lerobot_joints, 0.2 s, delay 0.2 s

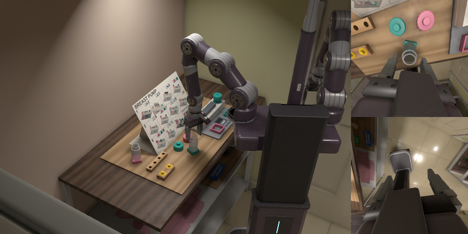R joints 3 14 0 148 0 18 -3, 288 -198 1140, 0 0 -100, 0 -100 0, 94. L joints 57 47 12 133 1 -12 -22, 197 399 975, 0 1 -100, 59 -81 -1, 62. Torso joints 888. Base. Camera -1429 407 2250, 81 4 -58, 5 -100 0
{"right_j1.pos": 2.7, "right_j2.pos": 14.2, "right_j3.pos": 0.0, "right_j4.pos": 147.8, "right_j5.pos": 0.2, "right_j6.pos": 18.0, "right_j7.pos": -2.9, "right_grip.pos": 100, "left_j1.pos": 56.8, "left_j2.pos": 47.0, "left_j3.pos": 12.1, "left_j4.pos": 132.7, "left_j5.pos": 1.1, "left_j6.pos": -12.2, "left_j7.pos": -21.9, "left_grip.pos": 66, "t1.pos": 887.8, "forward.pos": 0.0, "left.pos": 0.0, "turn_left.pos": 0.0}

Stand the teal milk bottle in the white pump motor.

{"right_j1.pos": 2.7, "right_j2.pos": 14.3, "right_j3.pos": 0.0, "right_j4.pos": 147.8, "right_j5.pos": 0.2, "right_j6.pos": 18.0, "right_j7.pos": -2.8, "right_grip.pos": 100, "left_j1.pos": 56.9, "left_j2.pos": 53.0, "left_j3.pos": 14.3, "left_j4.pos": 128.2, "left_j5.pos": -0.5, "left_j6.pos": -16.0, "left_j7.pos": -20.5, "left_grip.pos": 66, "t1.pos": 887.8, "forward.pos": 0.1, "left.pos": 0.0, "turn_left.pos": 0.0}
